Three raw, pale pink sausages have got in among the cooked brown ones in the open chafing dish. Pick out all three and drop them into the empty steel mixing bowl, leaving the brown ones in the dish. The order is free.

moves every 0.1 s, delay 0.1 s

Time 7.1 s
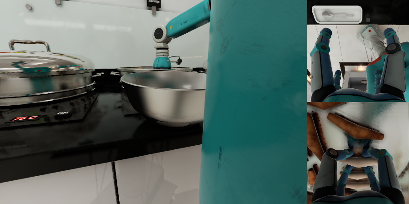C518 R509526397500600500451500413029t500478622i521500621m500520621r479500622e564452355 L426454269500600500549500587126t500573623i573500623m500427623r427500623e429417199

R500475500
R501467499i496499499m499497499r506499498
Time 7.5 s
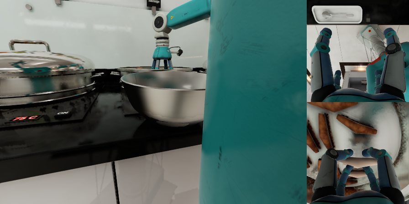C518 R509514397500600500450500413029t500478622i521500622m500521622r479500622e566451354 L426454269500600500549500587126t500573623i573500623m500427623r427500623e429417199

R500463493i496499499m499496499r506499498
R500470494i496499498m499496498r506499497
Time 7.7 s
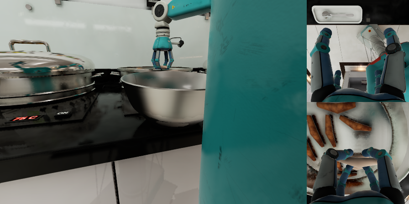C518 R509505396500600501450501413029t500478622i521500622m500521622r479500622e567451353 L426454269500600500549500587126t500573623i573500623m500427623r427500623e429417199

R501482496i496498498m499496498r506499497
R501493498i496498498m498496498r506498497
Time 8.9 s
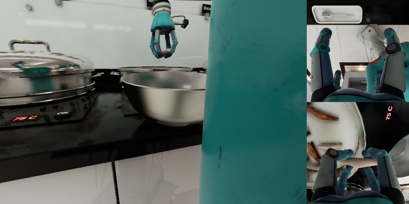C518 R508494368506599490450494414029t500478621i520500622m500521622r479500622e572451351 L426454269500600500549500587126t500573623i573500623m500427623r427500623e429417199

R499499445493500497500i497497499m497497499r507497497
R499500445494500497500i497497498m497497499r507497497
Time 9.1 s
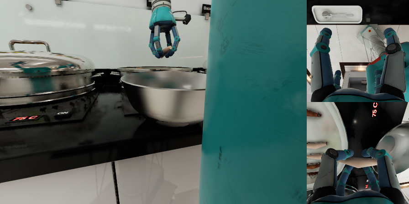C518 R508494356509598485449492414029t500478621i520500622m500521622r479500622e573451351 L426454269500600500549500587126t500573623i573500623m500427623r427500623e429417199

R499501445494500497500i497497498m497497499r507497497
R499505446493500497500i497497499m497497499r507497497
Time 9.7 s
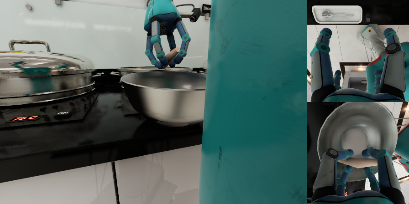C518 R506502320515595472448484416029t500478621i521500621m500520622r480500622e569449349 L424454268500600500550500586126t500573623i573500623m500427623r427500623e426416197

R500536483494500497500t500499500i501500500m500501500r499500500e485496505
R500529491t500498500i502500500m500502500r498500500
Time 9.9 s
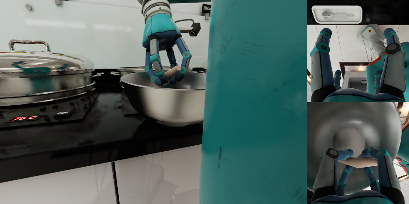C518 R507511317518593468449482416029t500478622i521500622m500521622r479500622e567449353 L426454269500600500549500587126t500573623i573500623m500427623r427500623e428417199

R500520495t500497500i504500500m500504500r497500500
R501510497t500496500i505500500m500505500r496500500
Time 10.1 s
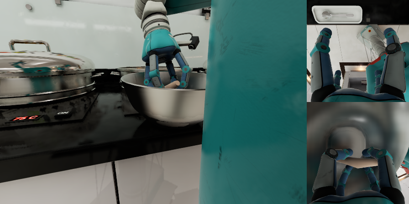C518 R507517315519592466448480417032t500476622i522500622m500522622r477500622e564448354 L426454269500600500549500587126t500573623i573500623m500427623r427500623e429417199

R501502499t500492501i508500501m500509501r491500500
Rt500493501i507500501
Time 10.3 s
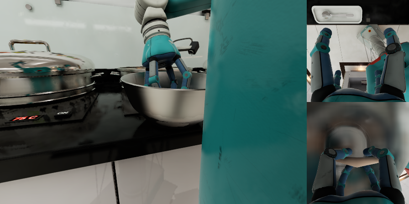C518 R507519315519592466448480417038t500474622i525500622m500525622r475500622e563448354 L426454269500600500549500587126t500573623i573500623m500427623r427500623e429417199

Ri506500501m500506501r494500501
hold
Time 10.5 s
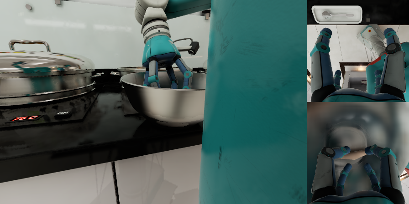C518 R505519313518592466448480417048t500469623i529500622m500530623r469500622e562448352 L424454268500600500550500586126t500573623i573500623m500427623r427500623e426416197

hold
hold
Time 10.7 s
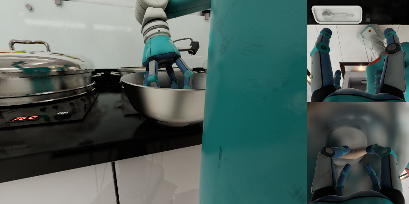C518 R507519315519592466448480417050t500468623i531500623m500532623r468500623e563449354 L426454269500600500549500587126t500573623i573500623m500427623r427500623e429417199

R500488503502500501500m500501500
R500476507504500502500i501500500
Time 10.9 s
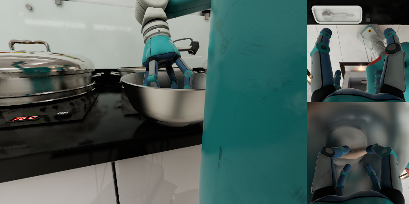C518 R507518315519592467448480417051t500468623i532500623m500532623r467500623e563449354 L426454269500600500549500587126t500573623i573500623m500427623r427500623e429417199

R499467512505500503500
R498462519505500503500
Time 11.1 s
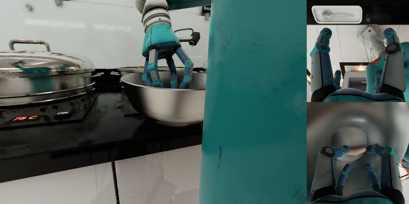C518 R507512317517594470449482416051t500468623i532500623m500532623r467500623e565449353 L426454269500600500549500587126t500573623i573500623m500427623r427500623e429417199

R497462528505500503500
R496467537505500503500
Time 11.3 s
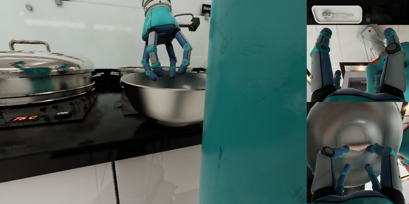C518 R504503321514595474448484416051t500468623i532500623m500533623r467500623e567448350 L424454268500600500550500586126t500573623i573500623m500427623r427500623e426416197

R495476544505500502500
R494485548505500502500
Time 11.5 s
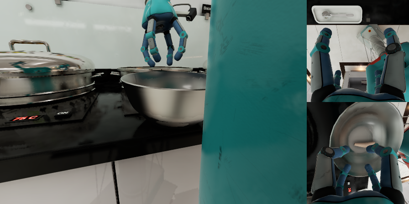C518 R503497330511597477448486415051t500468623i533500623m500533623r467500623e569449349 L424454268500600500550500586126t500573623i573500623m500427623r427500623e426416197

R494493550505500502500
R494497551506500503500
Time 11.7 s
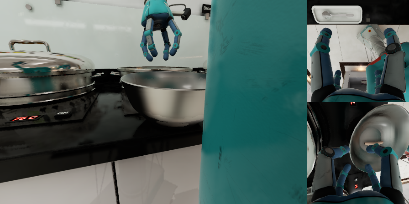C518 R502495341510598480449488415051t500468623i533500623m500533623r467500623e569449349 L424454268500600500550500586126t500573623i573500623m500427623r427500623e426416197

R494499551506500503500
R494499551505499503500
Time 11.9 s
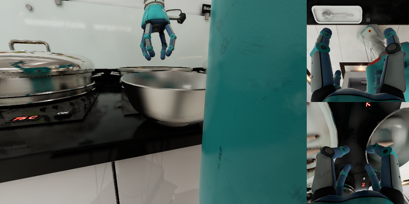C518 R502495355508598484450490414051t500468623i533500623m500533623r467500623e569449352 L426454269500600500549500587126t500573623i573500623m500427623r427500623e429417199

R494499551505499503500
R494500551506500503500
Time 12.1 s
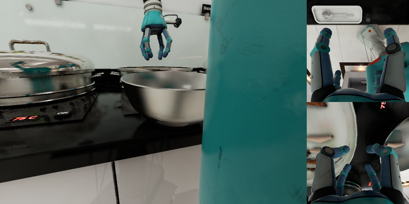C518 R499494364506599487449492414051t500468623i533500623m500533623r467500623e566448350 L424454268500600500550500586126t500573623i573500623m500427623r427500623e426416197

R493503551506500503500e484494504
R494507549506500503500e482494504
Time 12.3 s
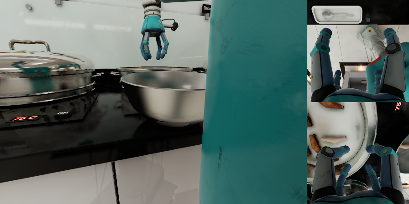C518 R499495378504600491450495413051t500468623i533500623m500533623r467500623e564448354 L426454269500600500549500587126t500573623i573500623m500427623r427500623e429417199

R495510541506500503500
R497511530506500503500
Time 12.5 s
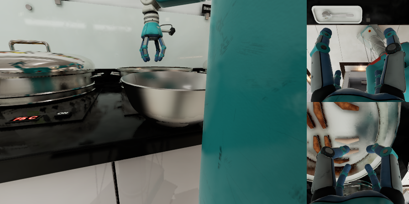C518 R498498388502600495450497413051t500468623i533500623m500533623r467500623e560446354 L426455269500600500549500587126t500573623i573500623m500427623r427500623e429417199

R498506516
R500501505
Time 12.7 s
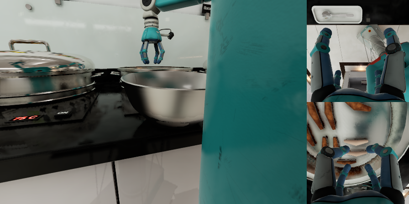C518 R497500394500600499451499413051t500468623i533500623m500533623r467500623e558446355 L426454269500600500549500587126t500573623i573500623m500427623r427500623e429417198

hold
hold
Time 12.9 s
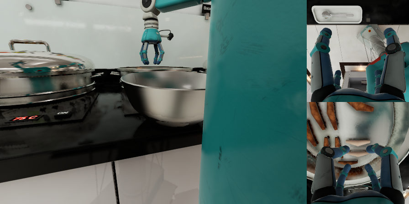C518 R497500395500600499451499413051t500468623i533500623m500533623r467500623e557447355 L426454269500600500549500587126t500573623i573500623m500427623r427500623e429417199

R500515499
R500532498
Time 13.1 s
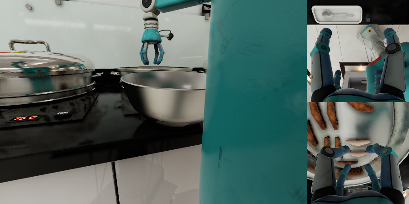C518 R497501395500600500451500413051t500468623i533500623m500533623r467500623e557447355 L426454269500600500549500587126t500573623i573500623m500427623r427500623e429417199

R501541499
R501541499501501500500
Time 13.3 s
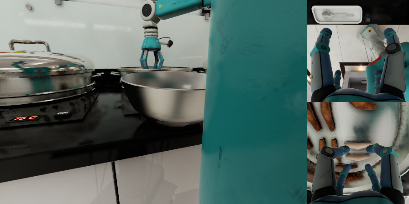C518 R496509393500600500450500414051t500468623i533500623m500533623r467500623e556448353 L424454268500600500550500586126t500573623i573500623m500427623r427500623e426416197

R501534499
R501526499t500503500i497500500m500496500r505500500
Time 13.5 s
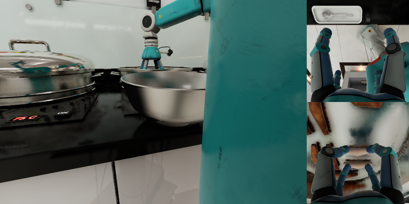C518 R497519394500600500450501413051t500468623i533500623m500533623r467500623e557450357 L426454269500600500549500587126t500573623i573500623m500427623r427500623e429417199

R500518499t500504500i496500500m500495500
R500511500t500504500i496500500
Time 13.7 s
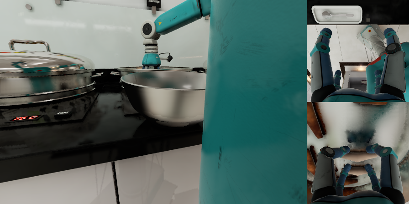C518 R497524394500600501450501413048t500469623i531500623m500531623r469500623e556451357 L426454269500600500549500587126t500573623i573500623m500427623r427500623e429417199

R501504500t500501500i499500500r503500499
R501500499t500504499i493500499m500493498r508500498
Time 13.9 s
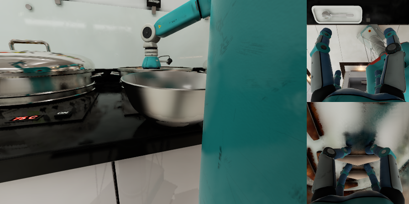C518 R497526394500600501450501413043t500472623i529500623m500528623r472500623e555451357 L426454269500600500549500587126t500573623i573500623m500427623r427500623e429417199

Rt500501500i499500500m500498499r502500499
Rt500504499i494500498m500494498r506500498
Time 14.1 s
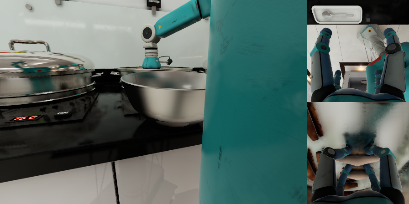C518 R497526394500600501450501413039t500473622i527500623m500525622r475500622e555452358 L426454269500600500549500587126t500573623i573500623m500427623r427500623e429417199

Rt500499501i501500501m500502501r497500501
Ri498500501m500499501r498500501
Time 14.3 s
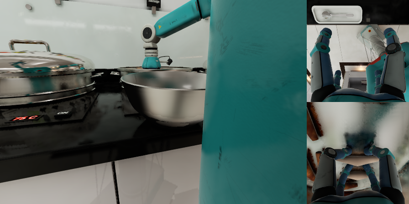C518 R497526394500600501450501413037t500474622i526500622m500524622r476500622e555452358 L426454269500600500549500587126t500573623i573500623m500427623r427500623e429417199

Rt500501500i498500500m500499500r502500500
Rt500506498i492500497m500492497r509500497
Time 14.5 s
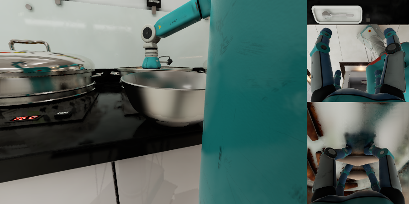C518 R497526394500600501450501413039t500473623i526500623m500525623r474500623e555452358 L426454269500600500549500587126t500573623i573500623m500427623r427500623e429417199

Rt500508498i491500497m500491497r511500497
R501497500
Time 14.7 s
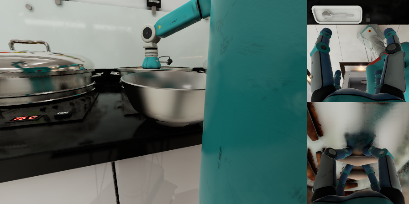C518 R497526394500600501450501413034t500475622i523500622m500523622r477500622e555452358 L426454269500600500549500587126t500573623i573500623m500427623r427500623e429417199

R501492500
R500484500
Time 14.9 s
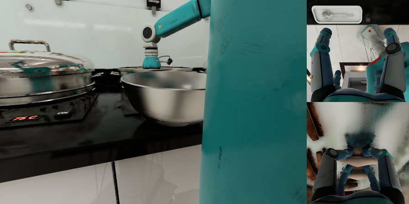C518 R497526394500600501450501413031t500477622i522500622m500521622r478500622e555452357 L426454269500600500549500587126t500573623i573500623m500427623r427500623e429417199

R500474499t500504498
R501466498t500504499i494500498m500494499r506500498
